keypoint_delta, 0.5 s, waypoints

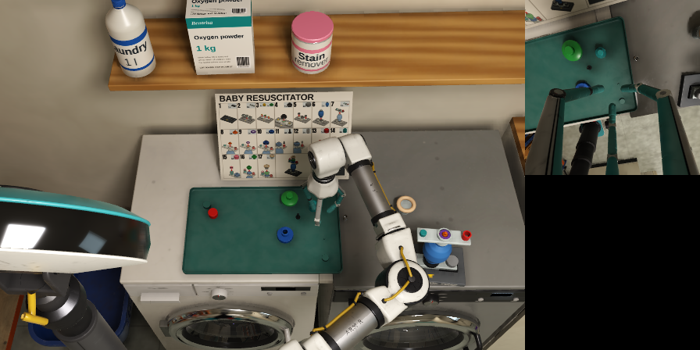R 111 1429 778, 1 100 0, 72 -1 -69, 38, tips 0 -25 199, 22 13 199, -22 12 199. Base. Camera 1564, -3 84 54, 100 4 0

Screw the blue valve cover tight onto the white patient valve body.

R400565492485500491509501507t500500500i500500500m500500500 B500500500
